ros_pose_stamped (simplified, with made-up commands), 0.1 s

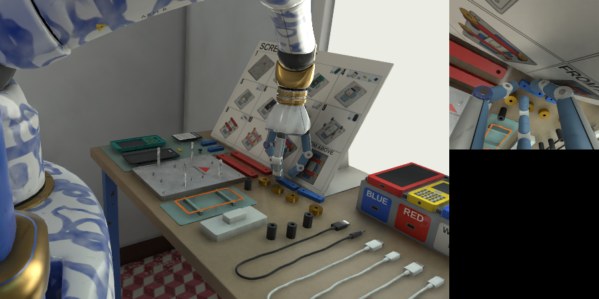R 252 -517 27, 0 0 -100, -97 -26 0, 24, tips 0 -20 147, 17 10 147, -17 10 146. Base. Camera -441 -117 359, 88 -33 -35, -33 -94 6
pose: {position: {x: 0.2516, y: -0.5169, z: 0.0272}, orientation: {x: -0.793, y: 0.609, z: 0.001, w: 0.000}}
gripper: {position: 0.0239}
thumb: {thumb_x: 0.0000, thumb_y: -0.0202, thumb_z: 0.1468}
index: {index_x: 0.0174, index_y: 0.0101, index_z: 0.1467}
middle: {middle_x: -0.0171, middle_y: 0.0097, middle_z: 0.1463}
base: {forward: 0.0000, left: 0.0000, turn_left: 0.000}

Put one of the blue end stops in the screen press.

pose: {position: {x: 0.2514, y: -0.5156, z: 0.0180}, orientation: {x: -0.793, y: 0.610, z: -0.001, w: 0.000}}
gripper: {position: 0.0238}
thumb: {thumb_x: 0.0000, thumb_y: -0.0203, thumb_z: 0.1468}
index: {index_x: 0.0172, index_y: 0.0099, index_z: 0.1468}
middle: {middle_x: -0.0172, middle_y: 0.0097, middle_z: 0.1463}
